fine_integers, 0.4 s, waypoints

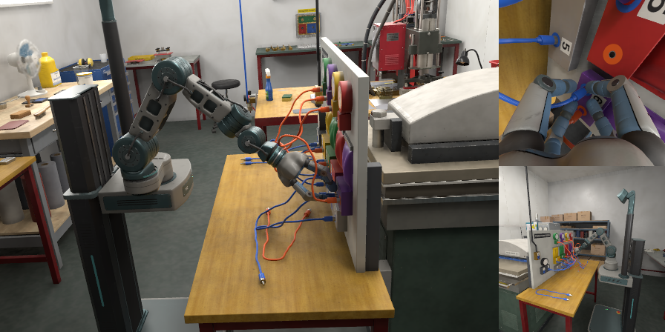R 637 -274 972, 79 -22 -56, 43 -44 79, 30, tips 0 -25 158, 22 0 157, 0 24 157, -24 0 158. Base. Camera 523 -1461 1522, -8 93 -36, 100 6 -7
63708,-27420,97208,20459,10949,8826,2974,0,-2463,15823,2157,0,15697,0,2410,15665,-2378,0,15773,0,0,0

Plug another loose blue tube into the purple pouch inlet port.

56994,-27546,97777,20618,11071,8324,5405,0,-3409,15709,3468,0,15700,0,4503,15703,-3475,0,15667,-1,0,4
